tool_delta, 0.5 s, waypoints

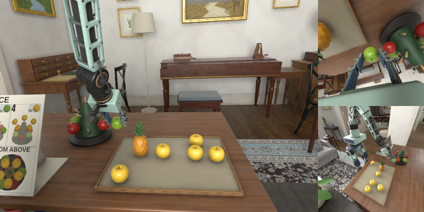R -185 310 730, 2 78 63, -99 -7 13, 50. Base. Camera 417, -2 33 94, 100 5 0

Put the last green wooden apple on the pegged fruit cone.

R541585482481442509493 B500500500
